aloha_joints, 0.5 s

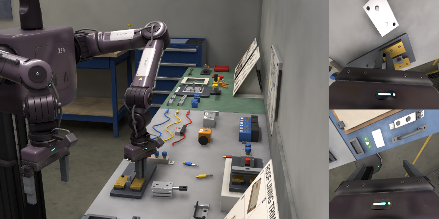R joints -22 121 14 124 -65 18 138, 384 -343 211, 0 0 -100, 0 -100 0, 110. L joints 102 19 -129 107 -53 1 -25, 406 82 50, 0 0 -100, -33 -94 0, 8. Torso joints 810. Base. Camera 1018 -998 694, -41 86 -31, 90 43 -1
[1.772, 0.327, -2.258, 1.860, -0.928, 0.018, -0.441, 0.08, -0.384, 2.116, 0.251, 2.159, -1.131, 0.313, 2.404, 1.00, 0.810, 0.000, 0.000, 0.000]

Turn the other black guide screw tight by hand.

[1.779, 0.331, -2.266, 1.865, -0.914, 0.016, -1.546, 0.00, -0.381, 2.116, 0.252, 2.159, -1.132, 0.315, 2.404, 1.00, 0.809, 0.000, 0.000, -0.001]
